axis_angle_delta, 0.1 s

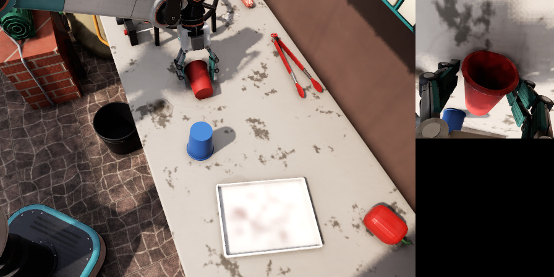R 706 -433 35, -28 -24 -93, 64 -77 1, 88. Camera 132 -673 770, 46 15 -88, 40 -92 5

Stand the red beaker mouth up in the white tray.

position: 0.0 0.0 0.0; rotation: 0.79 0.59 0.18 0.1; gripper: 6.5
